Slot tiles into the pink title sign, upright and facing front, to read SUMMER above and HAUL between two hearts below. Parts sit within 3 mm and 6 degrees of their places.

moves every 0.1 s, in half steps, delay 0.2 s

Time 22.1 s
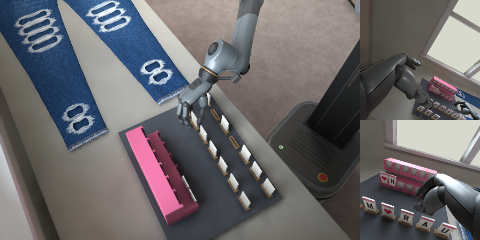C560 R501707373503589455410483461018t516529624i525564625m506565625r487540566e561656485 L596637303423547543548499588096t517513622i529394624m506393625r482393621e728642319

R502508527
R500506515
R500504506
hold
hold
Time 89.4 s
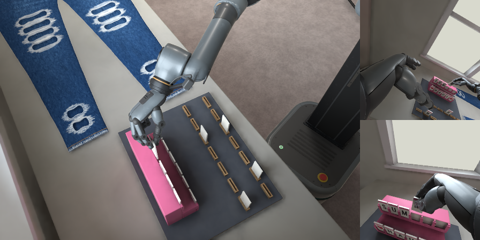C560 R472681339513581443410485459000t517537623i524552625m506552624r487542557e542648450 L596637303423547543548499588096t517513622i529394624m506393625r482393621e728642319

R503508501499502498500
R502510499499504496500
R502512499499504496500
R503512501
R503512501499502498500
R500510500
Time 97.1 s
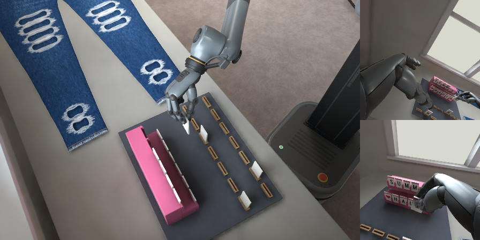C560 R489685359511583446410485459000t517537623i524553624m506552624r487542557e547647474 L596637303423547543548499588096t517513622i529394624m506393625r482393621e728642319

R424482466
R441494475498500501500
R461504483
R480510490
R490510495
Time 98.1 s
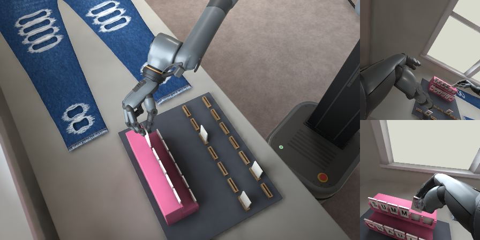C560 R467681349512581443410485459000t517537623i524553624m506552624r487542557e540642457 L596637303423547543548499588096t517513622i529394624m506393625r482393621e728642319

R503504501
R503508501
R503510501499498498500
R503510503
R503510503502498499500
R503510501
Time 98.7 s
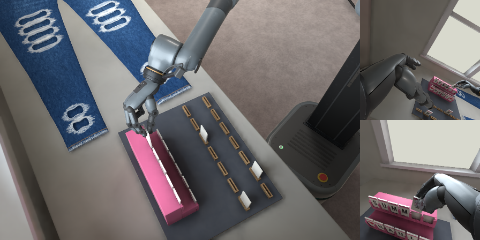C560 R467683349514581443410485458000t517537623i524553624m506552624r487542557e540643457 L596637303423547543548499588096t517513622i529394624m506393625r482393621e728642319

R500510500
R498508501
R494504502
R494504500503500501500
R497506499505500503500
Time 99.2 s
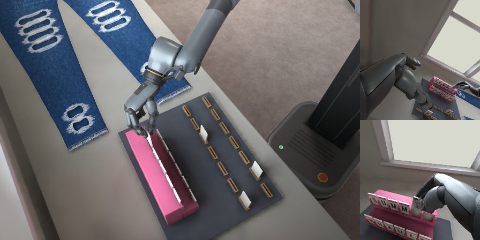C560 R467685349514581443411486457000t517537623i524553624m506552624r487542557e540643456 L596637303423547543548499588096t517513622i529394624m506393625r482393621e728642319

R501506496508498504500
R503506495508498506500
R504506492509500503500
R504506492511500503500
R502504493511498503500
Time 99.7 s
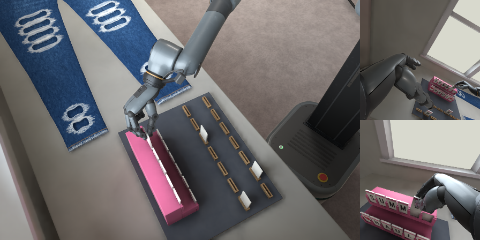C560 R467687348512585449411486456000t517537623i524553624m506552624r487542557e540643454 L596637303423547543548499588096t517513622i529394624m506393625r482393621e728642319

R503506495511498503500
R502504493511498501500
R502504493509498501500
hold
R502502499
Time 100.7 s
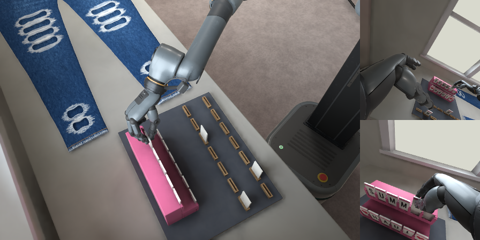C560 R468690347511590458412489453000t517537623i524553624m506552624r487542557e539643450 L596637303423547543548499588096t517513622i529394624m506393625r482393621e728642319

R500522500t500499500i500501500m500501500r500499500
Rt500498500i500502500m500502500
R500500500t500498500i500503500m500503500
R500490500t500493500i501508500m500509500r500500502
R502478499t500492500i501510500m500511500r500499505
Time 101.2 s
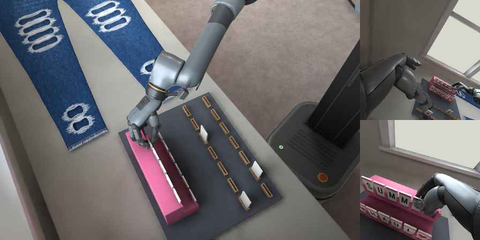C560 R468696347511590458412489453004t517535623i524556624m506555624r487542557e540645449 L596637303423547543548499588096t517513622i529394624m506393625r482393621e728642319

R510462505t500494500r500499505e492482521
R523456512500502500500r500499506
R550476526501504502500r500500505
R577506538r500500504
R592528544498504501500r500500503
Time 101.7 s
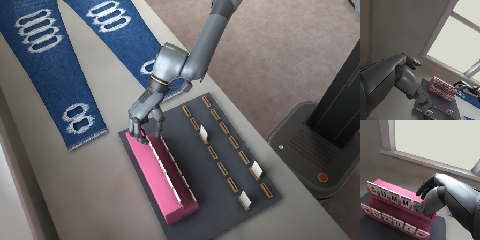C560 R473688349510590458412488454022t517528623i525566624m506566625r487540564e540643457 L596637303423547543548499588096t517513622i529394624m506393625r482393621e728642319

R594538545498506501500
R589546543498506501500
R587548541498504501500
R581550537498504501500
R569548530e546532538
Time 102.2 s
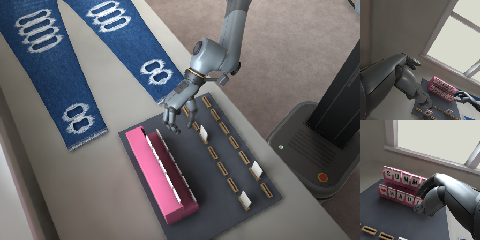C560 R497698361506590457410486459022t517527623i525566624m506566625r487540567e551652476 L596637303423547543548499588096t517513622i529394624m506393625r482393621e728642319

R549540522498502501500e533522525
R532532515e524516515
R520524508500500500500
R509514503
R503508501
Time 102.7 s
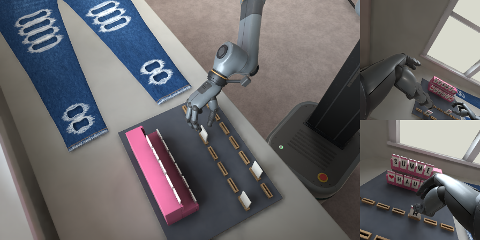C560 R509707366504589455409485461022t517527623i525566624m506566625r487540567e560658482 L596637303423547543548499588096t517513622i529394624m506393625r482393621e728642319

hold
hold
hold
R500514500t500504500i500497500m500495500
R500528500
R500534500i500497500m500495500
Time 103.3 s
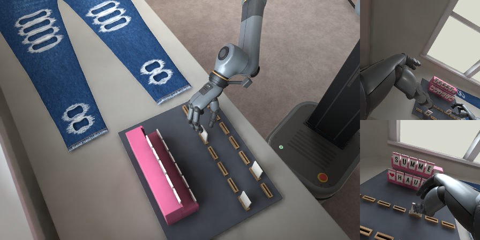C560 R509709367504589456409485461022t517527623i525566624m506566625r487540567e561659482 L596637303423547543548499588096t517513622i529394624m506393625r482393621e728642319

R500532500t500503500i500496500m500495500
R500524500t500503500m500495500
R500512500t500503500i500496500m500495500
R500504500t500503500i500496500m500495500
Rt500503500i500496500m500495500
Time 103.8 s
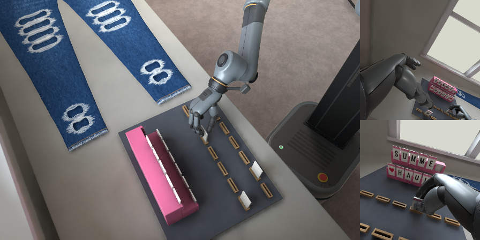C560 R509716366505590456409485461009t517533623i525560624m506557625r487540567e563663480 L596637303423547543548499588096t517513622i529394624m506393625r482393621e728642319

Rt500503500i500496500m500495500
Rt500504500i500496500m500499499
R500492500t500499500i500496500m500500499
R498482501i500496500
R489468499t501505498i500499499m500495498r500500499
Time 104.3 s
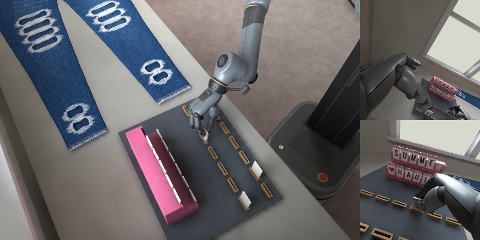C560 R509716367505590456409485461002t517536624i524555624m506554625r487540567e563663480 L596637303423547543548499588096t517513622i529394624m506393625r482393621e728642319

R477454495t501512496i500497498m500493497r500500497
R456442493497498499500t502516495i500496498m500492497
R438436491495498497500i500494498r500500497
R427434490492498496500t501513496r500500497e450446489
R425436488490496495500t501512496i499493497r500500497e451444486
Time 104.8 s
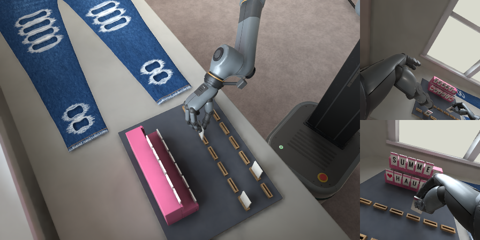C560 R502705365505589454409485460000t517537623i524554624m506551624r487540564e556655480 L596637303423547543548499588096t517513622i529394624m506393625r482393621e728642319

R421438490491496497500r500500497e457446482
R421438490491498497500r500500497e462450479
R420440488491498497500e462450472
R420446488491498497500r500501497e464452467
R420454488493498498500e469456462
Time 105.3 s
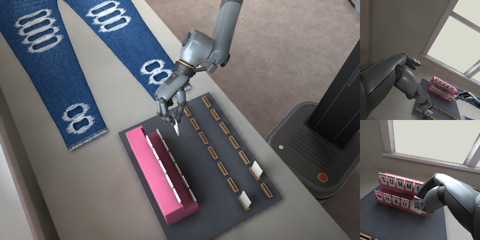C560 R482688362510584447410485459000t517537623i524554624m506551624r487540560e544641474 L596637303423547543548499588096t517513622i529394624m506393625r482393621e728642319

R425464490493500498500
R443482491
R462500493r500501499
R480508496500500500500
R492510501
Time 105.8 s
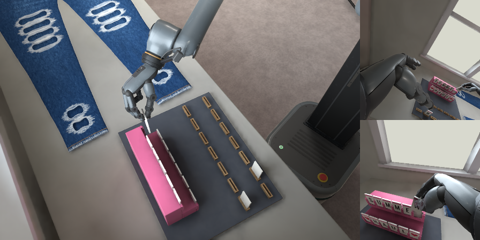C560 R464680359513581443410485459000t517537623i524554624m506551624r487541557e538634464 L596637303423547543548499588096t517513622i529394624m506393625r482393621e728642319

hold
R501502502
hold
hold
hold
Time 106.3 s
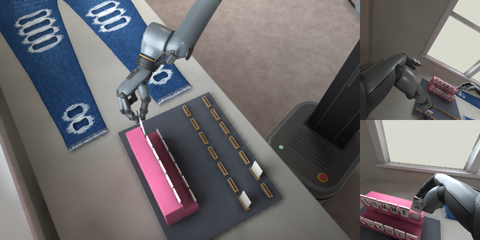C560 R462681359513581443410485459000t517537623i524554624m506551624r486542556e538634463 L596637303423547543548499588096t517513622i529394624m506393625r482393621e728642319

R500502500501498502500
R502506499501494504500
R504510499502490506500
R504510499502490506500
R504510499502492506500
R503510501
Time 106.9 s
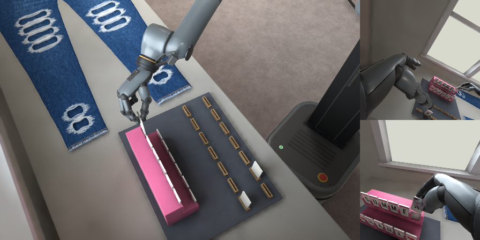C560 R462683359513582444413482454000t517537623i524554624m506551624r486542556e538634462 L596637303423547543548499588096t517513622i529394624m506393625r482393621e728642319

R501510502
R496508501
R494506500
R496504499503500501500
R499504498505500503500
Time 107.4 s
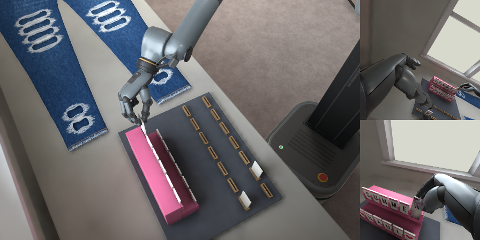C560 R462685359513582445415481452000t517537623i524554624m506551624r486542556e538635461 L596637303423547543548499588096t517513622i529394624m506393625r482393621e728642319

R501506496508500504500
R502506493510498505500
R502506493511498503500t500512496i500494498m500493496r500501500
R503506495511500503500
R504506494511500503500
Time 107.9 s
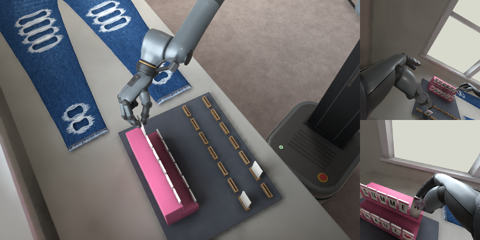C560 R462687358511586450416482450000t517537623i524554624m506551624r486542556e537635459 L596637303423547543548499588096t517513622i529394624m506393625r482393621e728642319

R504504492511498503500
R502504493511498501500
R503506495509498501500
hold
hold
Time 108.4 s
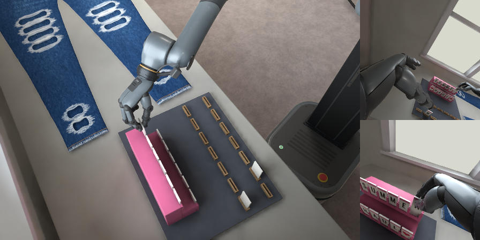C560 R463689356510591459416486447000t517537623i524554624m506551624r486543556e537635456 L596637303423547543548499588096t517513622i529394624m506393625r482393621e728642319

R500498500
hold
R500510500t500507498i500497499m500496498
R500530500t500501500i500499500m500499500
R500540500t500499500i500501500m500501500
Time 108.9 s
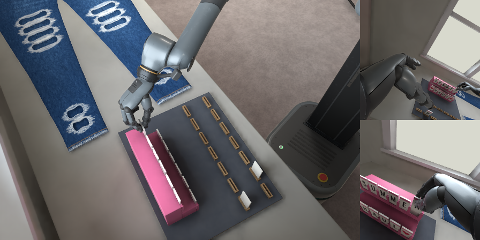C560 R463689356510591460417486447000t517537623i524554624m506551624r486543556e537635456 L596637303423547543548499588096t517513622i529394624m506393625r482393621e728642319

R500530500t500499500i500502500m500502500
R500516500t500498500i500503500m500502500
Rt500498500i500503500m500503500
R500496500t500492500i501508500m500511500r500499503
R500486500t500487500i501513500m500515500r500499505
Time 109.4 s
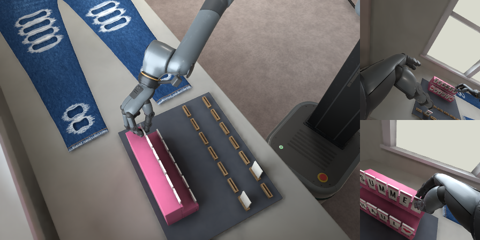C560 R463696356510591460417486447004t517534623i524556624m506554624r486543556e538638454 L596637303423547543548499588096t517513622i529394624m506393625r482393621e728642319

R502474506497502499500t500483500i502518500m500518500r500499505
R508462518497502497500t500484500i502517500m500517500r500499505e496476535
R514462544492504494500t500490500m500513500r500499505e503472562
R523474572482510491500m500507500r500499504e514476590
R530486593475514487500r500499503
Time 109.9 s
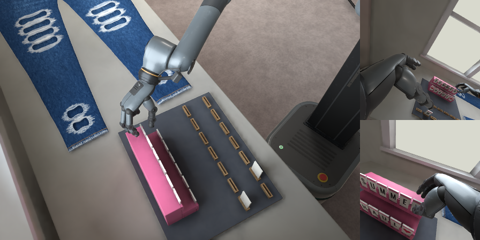C560 R464689360511590457415486449047t517515624i526578624m506577624r487541563e537634461 L596637303423547543548499588096t517513622i529394624m506393625r482393621e728642319

R534490600470514485500
R534492594472512484500
R532496580477510486500
R524496562484508490500
R519498544492504494500
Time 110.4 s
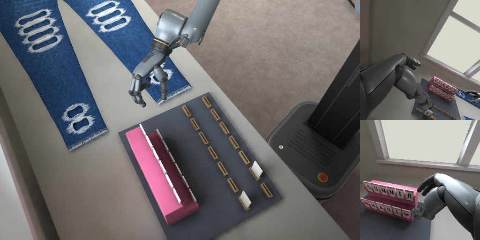C560 R472686382514577438409486462050t517513624i527580624m506580624r487540566e546627487 L596637303423547543548499588096t517513622i529394624m506393625r482393621e728642319

R513498527
R507500517
hold
R501500502
hold
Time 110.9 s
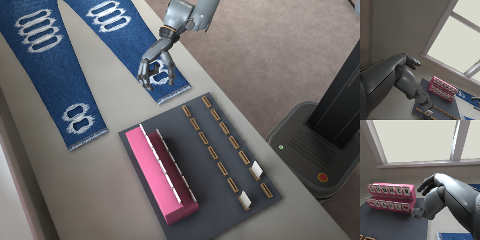C560 R476685391515573434407487465050t517513624i527580624m506580624r487540566e549622492 L596637303423547543548499588096t517513622i529394624m506393625r482393621e728642319

hold
hold
hold
hold
hold
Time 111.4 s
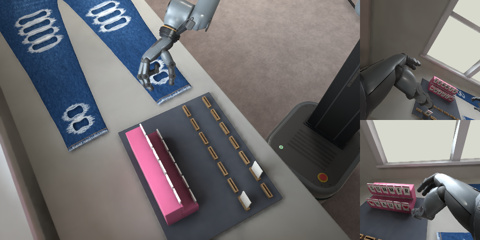C560 R476685391515573434407487465050t517513624i527580624m506580624r487540566e549622492 L596637303423547543548499588096t517513622i529394624m506393625r482393621e728642319

hold
hold
hold
hold
hold
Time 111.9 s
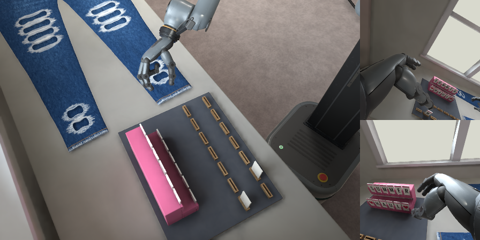C560 R476685391515573434407487465050t517513624i527580624m506580624r487540566e549622492 L596637303423547543548499588096t517513622i529394624m506393625r482393621e728642319

done
